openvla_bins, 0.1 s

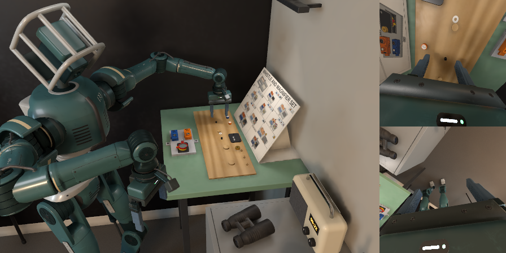R -100 221 861, 4 84 54, -43 50 -75, 110. L 149 -63 1649, 3 85 53, -99 8 -7, 62. Base. Camera 904, -4 -84 -54

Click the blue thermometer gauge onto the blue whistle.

128 128 128 128 128 128 255 139 123 140 128 128 128 144 128 128 128
